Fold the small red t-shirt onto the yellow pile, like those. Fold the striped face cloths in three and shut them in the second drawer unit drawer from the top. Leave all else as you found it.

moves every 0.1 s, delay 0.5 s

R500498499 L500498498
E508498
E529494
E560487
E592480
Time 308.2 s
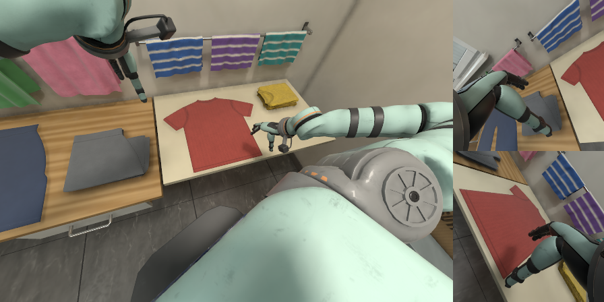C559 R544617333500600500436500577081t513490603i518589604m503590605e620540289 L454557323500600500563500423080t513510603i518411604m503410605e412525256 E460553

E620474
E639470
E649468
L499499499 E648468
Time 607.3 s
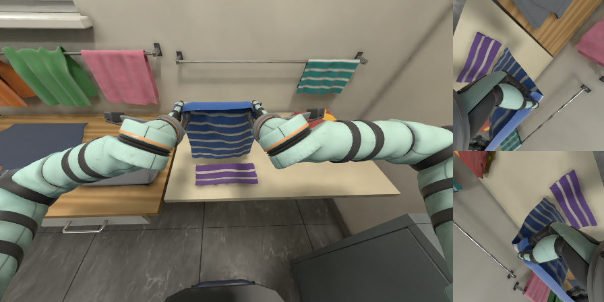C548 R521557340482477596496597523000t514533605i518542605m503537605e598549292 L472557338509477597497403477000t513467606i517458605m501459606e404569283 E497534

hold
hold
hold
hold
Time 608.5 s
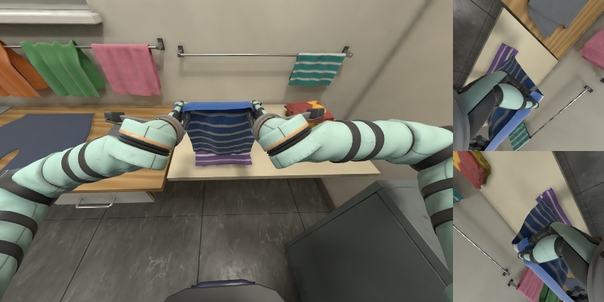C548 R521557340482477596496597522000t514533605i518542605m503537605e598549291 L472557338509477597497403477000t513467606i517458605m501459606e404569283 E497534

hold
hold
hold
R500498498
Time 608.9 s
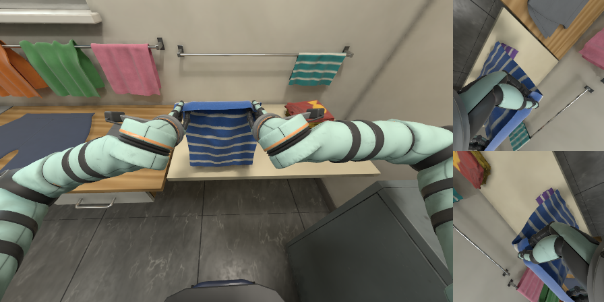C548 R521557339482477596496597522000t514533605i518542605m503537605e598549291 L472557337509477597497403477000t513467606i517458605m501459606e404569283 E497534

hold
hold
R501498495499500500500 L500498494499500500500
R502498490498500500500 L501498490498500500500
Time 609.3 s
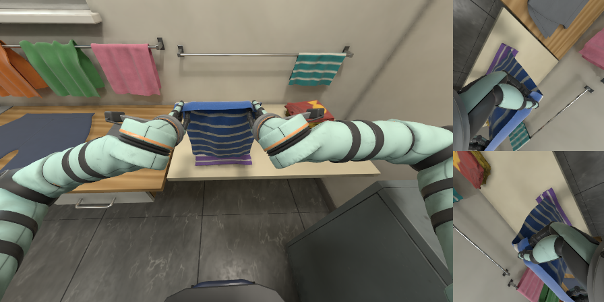C548 R521557340482477596496597522000t514533605i518542605m503537605e598549291 L472557337509477597497403477000t513467606i517458605m501459606e404569283 E497534

R503499485497500499500 L503499485497500501500
R504499481496500499500 L503499481496500501500
R505500480495500499500 L503500480495500501500
R505502481494501499500 L504501481494500501500
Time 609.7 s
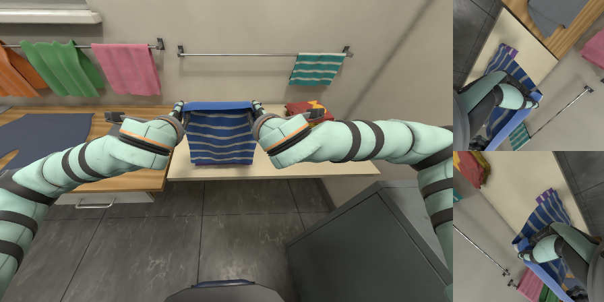C548 R521557339482478596496598522000t514533605i518542605m503537605e598548291 L472557337509478597497402478000t513467606i517458605m501459606e404569283 E497534

R504504482493501499500 L504504482493500500500
R504506483493500499500 L504507483493500500500
R504510485493500499500 L504510484492500501500
R503513488492500499500 L503512487492500501500
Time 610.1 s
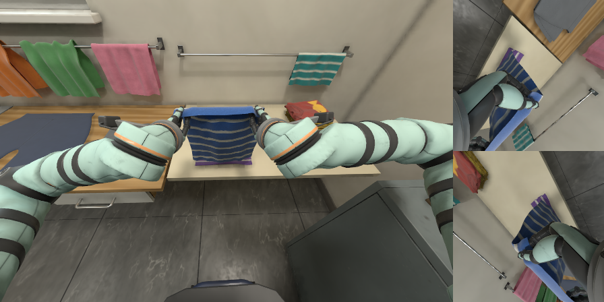C548 R522557332482484597498599516000t514533605i518542605m503537605e599546290 L474557330510484598499401484000t513467606i517458605m501459606e406568284 E497534

R502515493492500499500 L502514492493500501500e502506500
R501516496493500499500 L501517497493500500500
R500517498494500499500 L500518499494500500500
R500517500495500499500 L499517499495500501500
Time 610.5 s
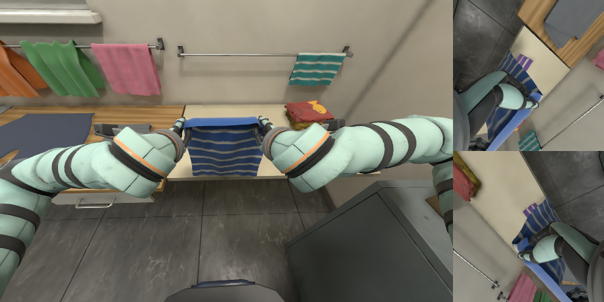C548 R524561325482494598499600506000t514533605i518542605m503537605e600543290 L475561323510494599499400494000t513467606i517458605m501459606e407564286 E497534

R500516502495500499500 L499516501495500501500
R500515504495500499500 L500514504494500500500
R499512510495500499500 L500511510495500500500
R499508515496500499500 L499508515496500501500
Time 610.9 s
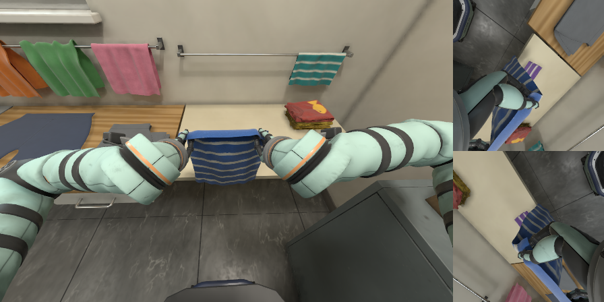C548 R524569323482505598501600495000t514533605i518542605m503537605e600545290 L476569321510504599500400504000t513467606i517458605m502459606e408567285 E497534

R499506517497500500500 L498507516496500500500e503512497
R500506517497500500500 L499506516497500500500e503512497
R500507516496500499500 L499507516497500500500e504509498
R500507515496500499500 L499507516497500500500e503508498
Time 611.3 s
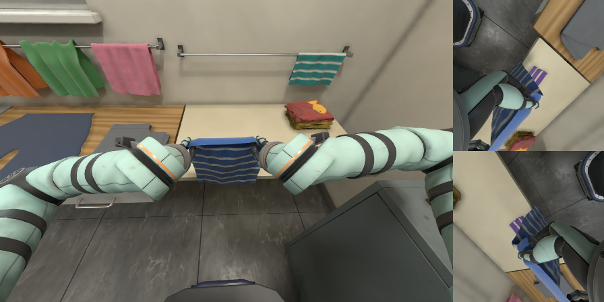C548 R524577326482512598502599488000t514533605i518542605m503537605e600549290 L476576324510512599501401512000t513467606i517458605m502460606e408572284 E497534

R499508515497500500500 L499508515496500501500e504507499
R499509515497500500500 L499508515496500501500
R500509515496500499500 L499509515497500500500
R499509515496500499500 L499509514497500500500
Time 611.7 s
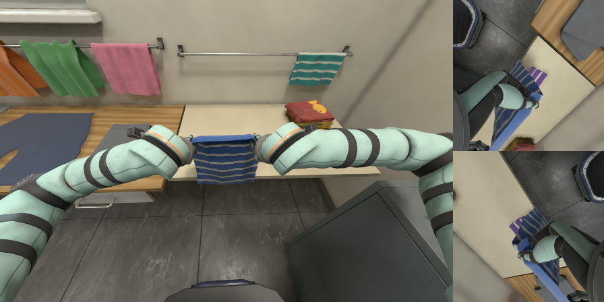C548 R524580333482518597504598482000t514533605i518542605m503537605e599552290 L475580331509518598502402517000t513467606i517458605m502460606e409575283 E497534

R499509515497500500500 L498509514496500500500
R499509515497500500500 L499509515496501500500
R500510514496500499500 L499509515497501500500
R500510514496500499500 L499510514497500500500
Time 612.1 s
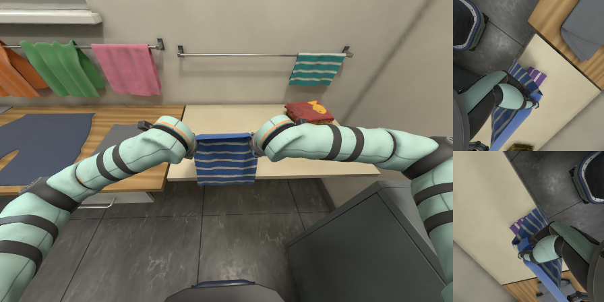C548 R524585341483524596504597477000t514533605i518542605m503537605e598555291 L475585339509523597502403523000t513467606i517458605m502460606e411578283 E497534

R499510514496500499500 L499510514496500500500
R499510514497500499500 L499510514496500501500
R500510514497500500500 L499510514497500501500
R500511514496500500500 L499510514497500500500
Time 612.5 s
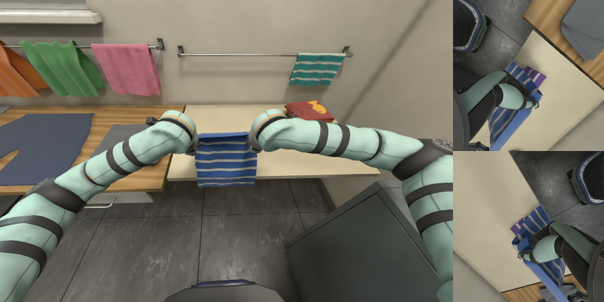C548 R523590347483530594505596471000t514533605i518542605m503537605e595557292 L475590345510529595503404529000t513467606i517458605m502460606e413579283 E497534

R499511514496500499500 L499510514496500500500
R500510514497499499500 L499510514496500500500
R500510514497499500500 L499510514497500500500
R499510514497500500500 L499510514497500500500
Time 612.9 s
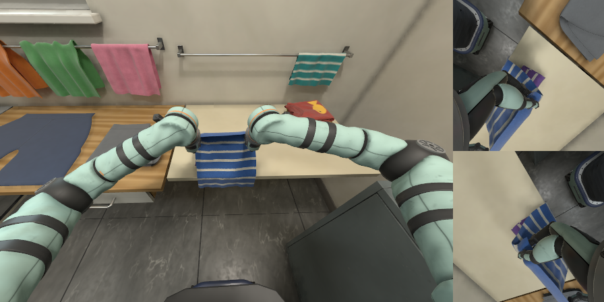C548 R523596354484535592506594466000t514533605i518542606m503537605e592560293 L475596352509535593504406535000t513467606i517458605m502460606e416580284 E497534

R499511513497500499500 L499510513497500500500
R500511513497500499500 L498510513497500501500
R500511513497500499500 L499511513497500501500
R499511512497500500500 L499512513497500500500
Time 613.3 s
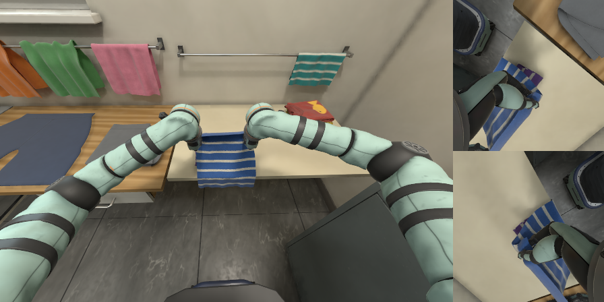C548 R523602361483541590507591460000t514533605i518542606m503537605e588562294 L474602359509540591504409540000t513467606i517458605m502460606e419580285 E497534

R499512512497500500500 L499512512497500500500
R500513511498500499500 L499512511498500500500
R500513510499500500500 L499513511498500500500
R500513510499501500500 L499513510
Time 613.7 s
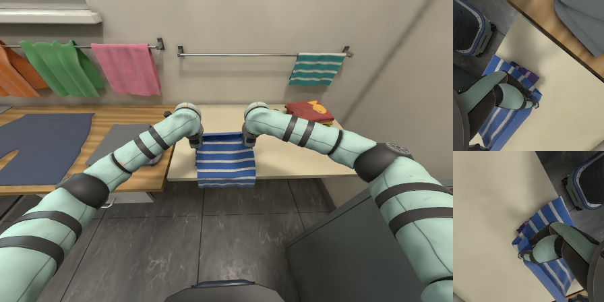C548 R523607367484546588509589455000t514533605i518542606m503537605e583564296 L474607365508545589505411545000t513467606i517458605m502460606e424579287 E497534

R499513510 L499513509
R499513509 L499513508
R500511506500500500500 L499511507500500500500
R501508503 L499507504
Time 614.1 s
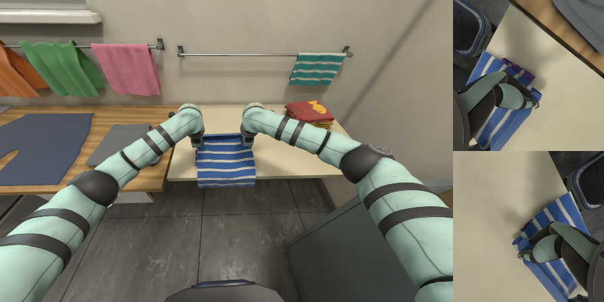C548 R522614373484549586509587452000t514533605i518542606m503537605e577567297 L474614371508549587505413549000t513467606i517458605m502460606e429579288 E497534

R501503501 L499503501
hold
hold
hold
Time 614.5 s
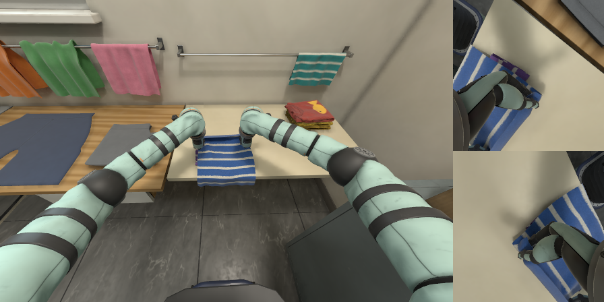C548 R522620377485550585509587451000t514533605i518542606m503537605e572570297 L474621375508550586505413550000t513467606i517458605m502460606e433579289 E497534

hold
hold
R499499500 L499498500
R498499502 L498498501
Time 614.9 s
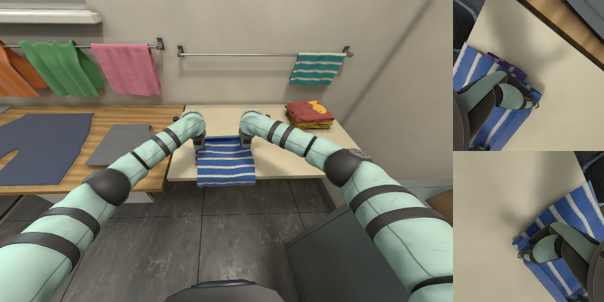C548 R522622378485550585509587451000t514533605i518542606m503537605e571570297 L474622376508550586505413549000t513467606i517458605m502460606e434580289 E497534

R498498503 L497499503
R498499504 L497499505499501500500
R497499505500499500500 L497499505
R497499505 L496499505
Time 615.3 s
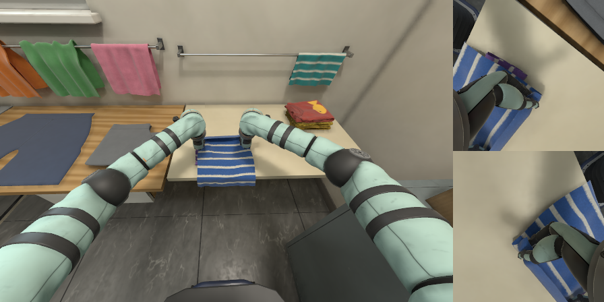C548 R522622378485550585509587451000t514533605i518542606m503537605e571570297 L473622376508550586505413549000t513467606i517458605m502460606e434579289 E497534

R497499504500500500500 L496499503
R498498502 L498498501
R500498500 L499498500
hold
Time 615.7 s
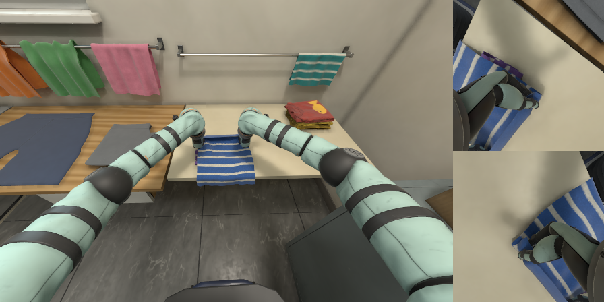C548 R521622380484550585509587451000t514533605i518542606m503537605e567570298 L472622378509550586505414550000t513467606i517458605m502460606e436578290 E497534

hold
hold
hold
hold
